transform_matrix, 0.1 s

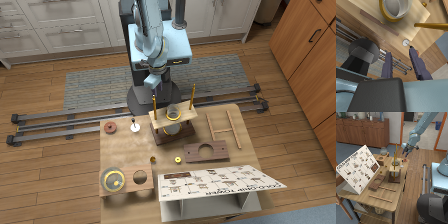R 440 5 964, 28 1 -96, 78 -59 22, 34. Base. Camera 1001 -48 1742, -49 8 -87, 15 99 0
matrix: 0.563 0.777 0.280 0.440 0.809 -0.588 0.005 0.005 0.169 0.224 -0.960 0.964; gripper: 0.034
base: 0.000 0.000 0.000

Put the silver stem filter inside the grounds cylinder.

matrix: 0.771 0.543 0.332 0.437 0.577 -0.816 -0.006 -0.033 0.268 0.196 -0.943 0.946
